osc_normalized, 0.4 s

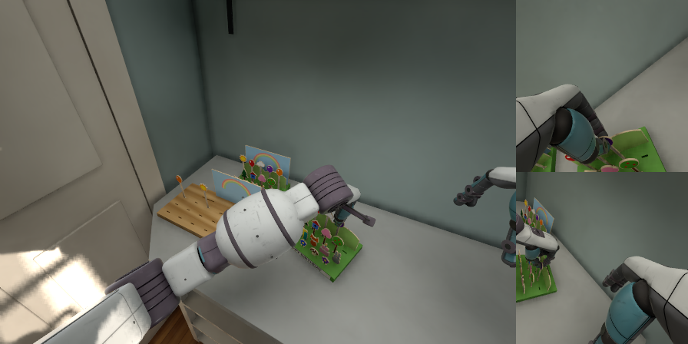R 546 -391 323, 0 0 -100, 100 0 0, 119, tips 21 -14 152, 30 130 154, 6 130 155. L 695 -174 138, 10 -5 -99, -86 49 -11, 0, tips 21 -49 153, 25 -67 155, 9 -55 79. Base. Head 7 37. Camera 187 11 685, 79 10 -61, 13 -99 0

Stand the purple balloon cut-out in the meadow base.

[0.000, 0.000, 0.000, 0.000, 0.000, 0.000, -1.00, 0.000, 0.000, 0.000, 0.000, 0.000, 0.000, 0.000, 0.000, 0.000, -0.002, -0.001, -0.041, 0.000, 0.000, 0.000, 1.00, 0.000, 0.000, 0.000, 0.000, 0.000, 0.000, 0.000, 0.000, 0.000, 0.000, 0.000, 0.000, 0.000, 0.000]
